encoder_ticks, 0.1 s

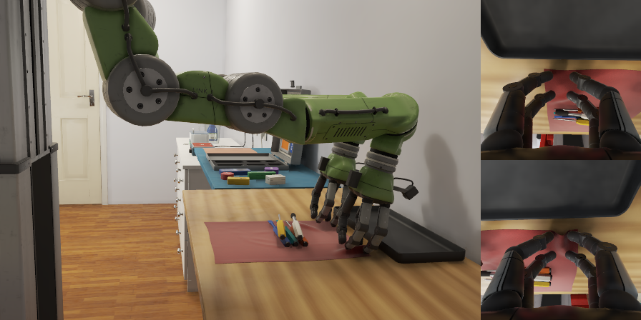R joints -12 16 56 19 133 135 -127, 532 -86 20, -25 0 -97, -1 -100 0, 20, tips 18 -18 147, 18 18 146, -18 15 147, -18 -16 147. L joints -12 17 57 17 133 134 -128, 533 89 20, -25 1 -97, -1 -100 0, 24, tips 18 20 146, 18 -20 146, -18 -16 147, -18 18 146. Torso joints 700. Base. Camera 162 -875 312, 17 97 -16, 99 -17 3
1910,2235,2687,2269,3565,3580,603,20,18,-18,147,18,18,146,-18,15,147,-18,-16,147,1911,2240,2696,2247,3566,3567,595,24,18,20,146,18,-20,146,-18,-16,147,-18,18,146,700,0,0,2048

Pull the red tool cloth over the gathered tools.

1908,2243,2676,2265,3565,3578,606,10,18,-12,147,18,14,146,-18,9,147,-18,-11,147,1907,2245,2688,2244,3565,3567,599,16,18,16,146,18,-16,146,-18,-11,147,-18,14,146,700,0,0,2048
